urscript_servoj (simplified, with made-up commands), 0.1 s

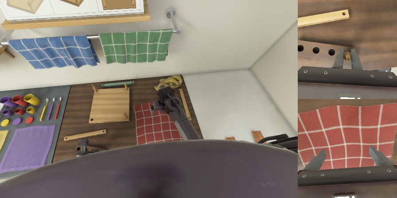R joints -3 1 -14 95 -1 -92 15, 421 -135 843, 0 0 -100, 0 -100 0, 110. L joints -57 16 6 122 -16 -38 14, 238 254 831, 41 -9 -91, -22 -98 0, 17. Torso joints 863. Base. Head -8 60. Camera 118 -8 1557, 49 -7 -87, -14 -99 0
right: servoj([-0.0605, 0.0149, -0.2461, 1.6597, -0.0138, -1.5981, 0.2604])
right: rq_move(0)
left: servoj([-1.0030, 0.2825, 0.1025, 2.1371, -0.2861, -0.6563, 0.2488])
left: rq_move(217)
set_torso([0.863])
set_base([0.000, 0.000, 0.0000])
set_head([-0.1384, 1.0488])

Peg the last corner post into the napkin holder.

left: rq_move(255)
set_base([0.000, 0.000, -0.0003])
